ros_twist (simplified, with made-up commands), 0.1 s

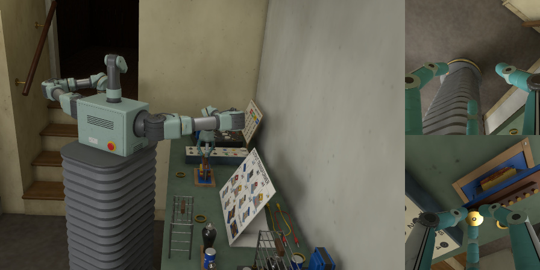R 471 -267 967, 0 0 -100, -86 51 0, 22, tips 0 -17 146, 19 8 145, -17 11 147. L 398 401 1050, 1 0 -100, 100 0 1, 81, tips 0 48 146, 42 -25 146, -42 -24 147. Base. Camera -1159 -1000 1779, 84 39 -36, 45 -89 8

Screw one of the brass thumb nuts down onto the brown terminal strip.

right_twist: {linear: {x: -0.002, y: -0.008, z: -0.005}, angular: {x: 0.01, y: 0.03, z: -2.22}}
right_gripper: {position: 0.007}
right_thumb: {thumb_x: 0.000, thumb_y: 0.000, thumb_z: 0.000}
right_index: {index_x: 0.000, index_y: 0.000, index_z: 0.000}
right_middle: {middle_x: 0.008, middle_y: 0.002, middle_z: -0.010}
left_twist: {linear: {x: 0.000, y: 0.000, z: 0.000}, angular: {x: 0.00, y: 0.00, z: 0.00}}
left_gripper: {position: 0.080}
left_thumb: {thumb_x: 0.000, thumb_y: 0.000, thumb_z: 0.000}
left_index: {index_x: 0.000, index_y: 0.000, index_z: 0.000}
left_middle: {middle_x: 0.000, middle_y: 0.000, middle_z: 0.000}
cmd_vel: {linear: {x: 0.000, y: 0.000}, angular: {z: 0.00}}
